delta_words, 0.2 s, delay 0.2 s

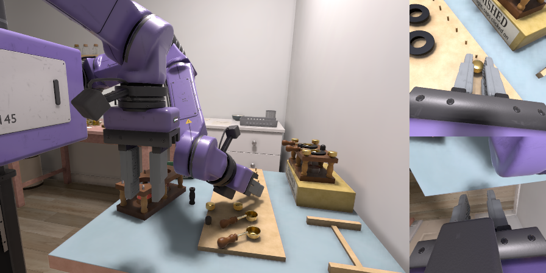R -86 146 314, 0 100 0, 98 0 -18, 31. L 123 226 503, 65 53 55, 64 0 -77, 18. Base. Camera 263, 0 20 98, 100 -2 0

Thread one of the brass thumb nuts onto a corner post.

R right 0 L down 9 away 1 open 13 B500500500
